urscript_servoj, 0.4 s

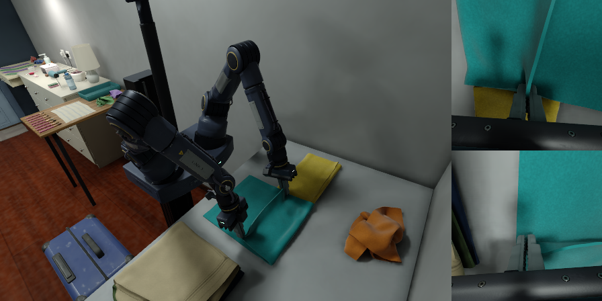R joints 4 42 11 115 -71 27 -121, 464 -153 887, 24 4 -97, -13 99 1, 3. L joints -34 51 -29 110 -4 12 -74, 488 113 885, 28 -1 -96, -96 3 -28, 3. Torso joints 574. Base. Camera 798 -542 1600, -56 59 -58, 76 64 -8
servoj([0.0699, 0.7346, 0.1953, 2.0056, -1.2415, 0.4707, -2.1048]) # right
rq_move(248) # right
servoj([-0.5926, 0.8884, -0.5061, 1.9175, -0.0719, 0.2118, -1.2882]) # left
rq_move(248) # left
set_torso([0.574])
set_base([0.000, 0.000, 0.0000])

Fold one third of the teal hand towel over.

servoj([0.0726, 0.7345, 0.1910, 2.0105, -1.2479, 0.4645, -2.1017]) # right
rq_move(199) # right
servoj([-0.5965, 0.8770, -0.5064, 1.9260, -0.0730, 0.2240, -1.2884]) # left
rq_move(200) # left
set_base([0.000, 0.000, -0.0001])
